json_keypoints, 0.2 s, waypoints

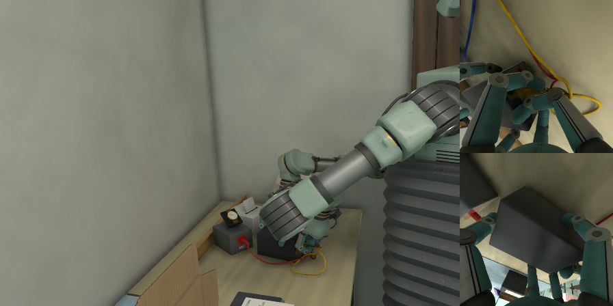R 488 200 56, 3 26 -96, -94 -32 -12, 108, tips 0 -70 145, 51 24 147, -56 21 147. L 410 178 29, 41 -8 -91, -87 -34 -36, 21, tips 0 -26 96, 10 11 125, -8 11 125. Base. Camera -282 1076 625, 73 -65 -24, -68 -73 -8
{"right": {"points": [484.3, 168.1, 172.1, 548.4, 220.6, 64.2, 428.0, 179.2, 48.7], "thumb": [0.0, -69.7, 144.7], "index": [51.0, 24.2, 147.3], "middle": [-56.5, 20.5, 146.8]}, "left": {"points": [361.5, 187.6, 137.8, 392.5, 170.7, 21.3, 427.9, 184.5, 35.9], "thumb": [0.0, -26.2, 95.8], "index": [10.4, 11.1, 124.7], "middle": [-8.4, 10.8, 124.9]}, "base": [0.0, 0.0, 0.000]}

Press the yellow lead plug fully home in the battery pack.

{"right": {"points": [475.0, 162.4, 167.0, 530.8, 214.2, 58.3, 424.6, 176.5, 45.1], "thumb": [0.0, -27.9, 142.9], "index": [7.8, 4.2, 135.5], "middle": [-7.6, 5.0, 135.5]}, "left": {"points": [375.3, 192.4, 138.0, 413.7, 179.1, 24.3, 436.4, 188.0, 34.0], "thumb": [0.0, -27.2, 99.8], "index": [7.4, 6.1, 126.7], "middle": [-6.5, 4.8, 126.9]}, "base": [-0.1, -0.1, 0.000]}
